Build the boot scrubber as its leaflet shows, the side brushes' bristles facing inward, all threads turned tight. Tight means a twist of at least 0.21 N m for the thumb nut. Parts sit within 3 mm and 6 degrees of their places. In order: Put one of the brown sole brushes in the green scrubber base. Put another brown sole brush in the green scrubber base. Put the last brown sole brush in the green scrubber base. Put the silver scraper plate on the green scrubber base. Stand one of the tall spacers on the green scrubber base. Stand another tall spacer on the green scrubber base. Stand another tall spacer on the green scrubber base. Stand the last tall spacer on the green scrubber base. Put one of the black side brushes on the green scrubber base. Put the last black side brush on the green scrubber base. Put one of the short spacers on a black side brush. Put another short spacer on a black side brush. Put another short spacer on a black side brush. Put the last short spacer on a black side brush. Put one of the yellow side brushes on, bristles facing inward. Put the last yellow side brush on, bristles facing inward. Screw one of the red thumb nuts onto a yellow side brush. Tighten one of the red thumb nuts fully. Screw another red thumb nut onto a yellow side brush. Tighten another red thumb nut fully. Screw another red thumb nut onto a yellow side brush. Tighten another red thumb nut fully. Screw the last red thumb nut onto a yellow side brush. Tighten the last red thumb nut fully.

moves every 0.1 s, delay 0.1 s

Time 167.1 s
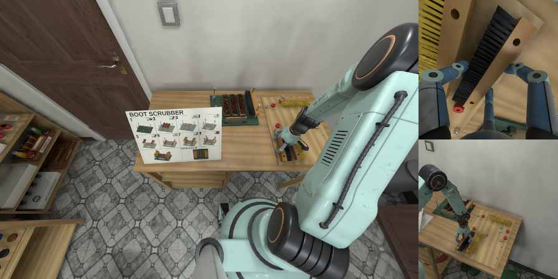C563 R603682331500600500400500503065t500453646i533521646m470520646e584540299 E500562

hold
R500498500
R500488500m502492498
R499476501
R495468504
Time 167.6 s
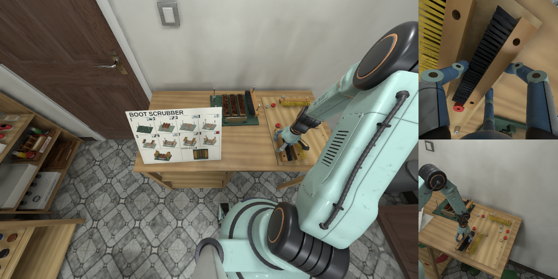C563 R603680331500600500400500503066t500453646i533520646m470520646e583539298 E500562

R489464509i500494499m502492499
R479465517500499500500
R472467524
R468467527500499500500
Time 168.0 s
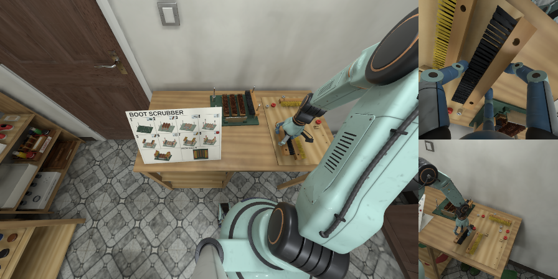C563 R598665336500600500400500502066t500452647i533520646m469519646e576530292 E500562

R467467527
R466469527500499500500
R465472529
R462480531500499500500
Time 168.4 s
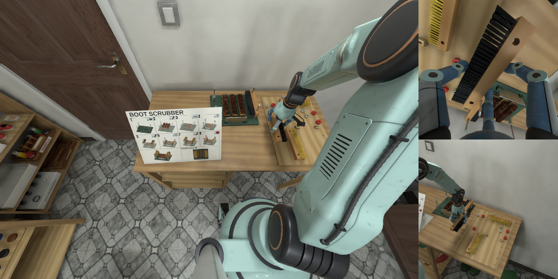C563 R584651347501600500400501501066t500452647i533520646m469519646e567525289 E500562

R460488533
R460494534500499500500
R459497534
R459499533500499500500
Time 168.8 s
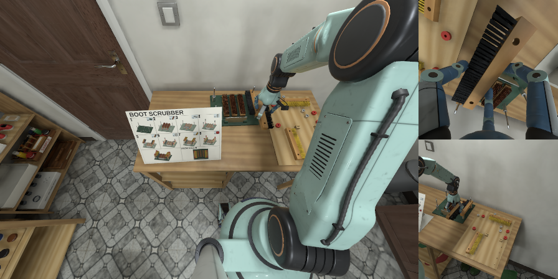C563 R567644362502600500400502500066t500452647i533520646m469519646e559528294 E500562

R459500534
R460500534501499500500
R460499533
R459499533501499500500
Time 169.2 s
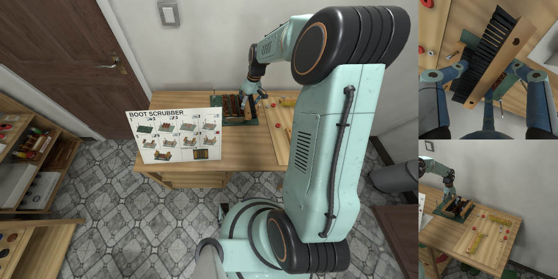C563 R549644377503600499400503499066t500452647i533520646m469519646e551536303 E500562

R459500534
R459500534500499500500
R463501531
R474506522501499500500
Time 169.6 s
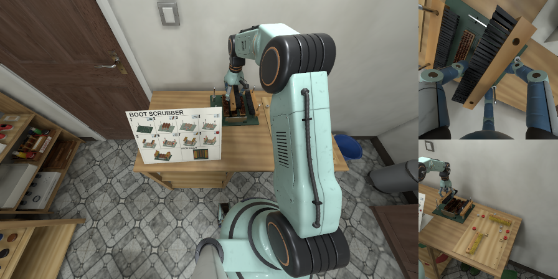C563 R531644392503600499400503497066t500452647i533520646m469519646e542550312 E500562

R485511512
R495508505
R499503501
hold
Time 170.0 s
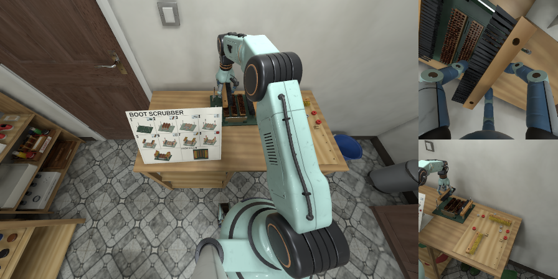C563 R523647398503600499400503496066t500452647i533520646m469519646e538560317 E500562

hold
hold
R492499500
R483499499
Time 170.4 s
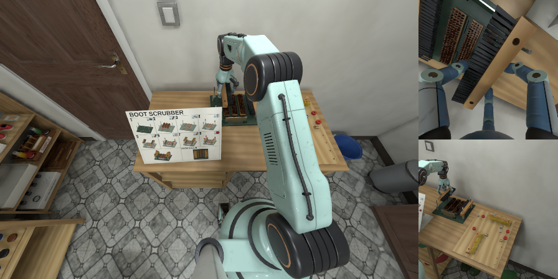C563 R523648398503600500400503496066t500452647i533520646m469519646e538560317 E500562

R478499499500499501500i501495500m501493499
R478499499
R482502499
R487505499
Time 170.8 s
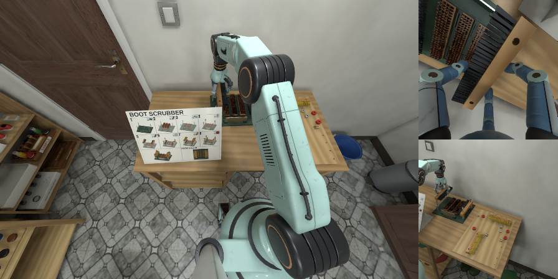C563 R514647398502600500400502496066t500452647i533520646m469519646e534561317 E500562

R494506500
R498506500
R500506500
R500505500
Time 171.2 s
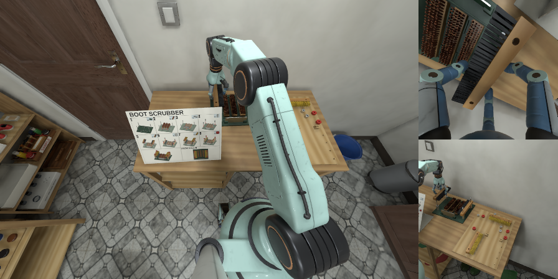C563 R511650398502600500400502496066t500452647i533520646m469519646e532563317 E500562

R500503500
hold
hold
R500509499
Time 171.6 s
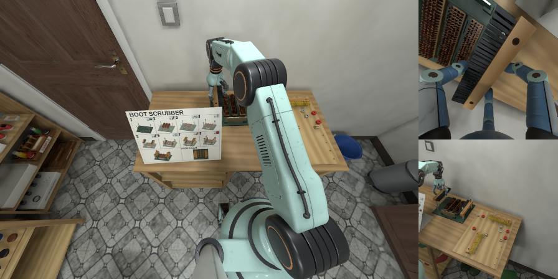C563 R511651398502600500400502496066t500452647i533520646m469519646e532564317 E500562

R500518500
R500524500
R501526500
R501526500
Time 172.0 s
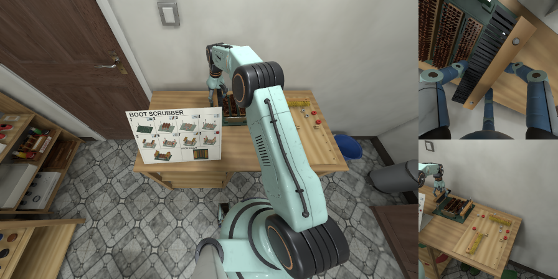C563 R511658398502600500400502496066t500452647i533520646m469519646e532567318 E500562

R500522500
R500516500
R500510500
R500505500
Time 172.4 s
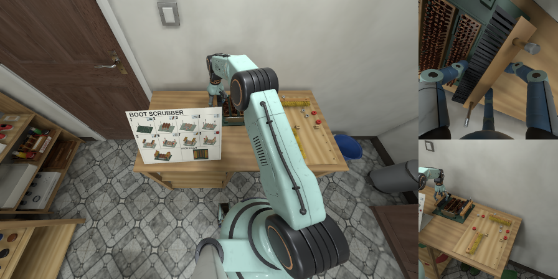C563 R511668398502600500400502496066t500452647i533520646m469519646e531572320 E500562

hold
R500500500
Ri495497499m506495499
Rt500507499i496498499m504496499
Rt500502500i499499500m501498500
Rt500499500i502500500m498500500
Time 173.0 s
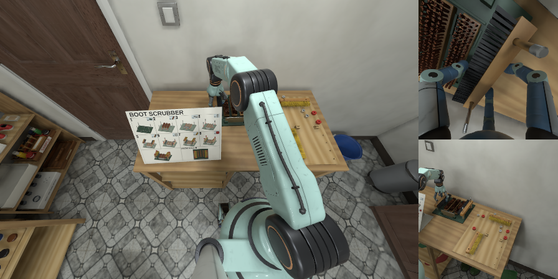C563 R511669398502600500400502496065t500452647i532520646m470520646e531573320 E500562

Rt500497500i505501500m496501500
Rt500495500i506502500m494502500
Rt500491500i514506500m484507500
Rt500494500i510505500m487506500
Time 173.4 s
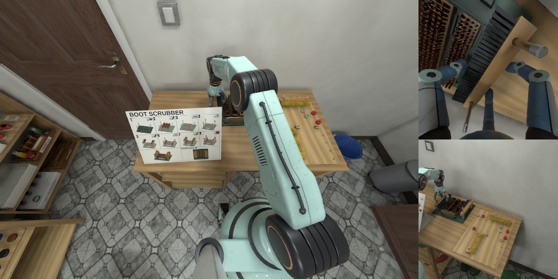C563 R511669398502600500400502496075t500447647i537522646m466522646e531573320 E500562

Rt500501500i507504500m491504500
Rt500504500m497501500
hold
hold
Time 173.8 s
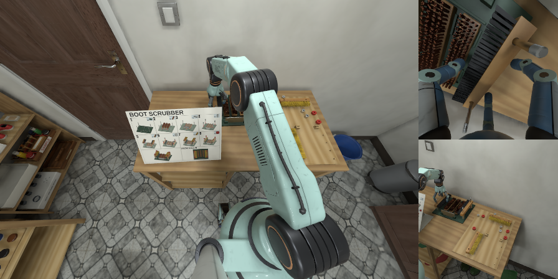C563 R511669398502600500400502496090t500446647i546526646m454527647e531573320 E500562

R500488500
R500473500
R502460500
R506455500499501500500t500506500i494497500m505497500
